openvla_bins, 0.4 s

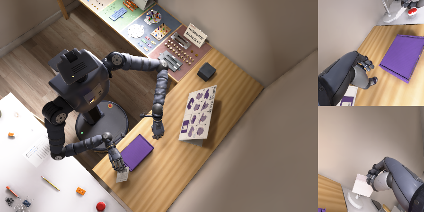R -233 394 1392, 29 93 24, 39 12 -91, 0, tips 16 43 122, 21 53 124, 4 55 124, -13 51 121, -27 53 109. L -38 189 1513, -20 37 91, -24 -92 32, 25, tips 15 -27 124, 21 -67 125, 4 -67 125, -12 -67 122, -27 -70 109. Base. Camera 1683, 10 -35 -93

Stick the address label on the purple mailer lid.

147 90 148 129 112 71 0 128 128 128 128 128 128 128 128 128 128 128 128 128 128 128 128 128 128 128 128 128 66 128 128 128 128 128 128 128 128 128 128 128 128 128 128 128 128 128 128
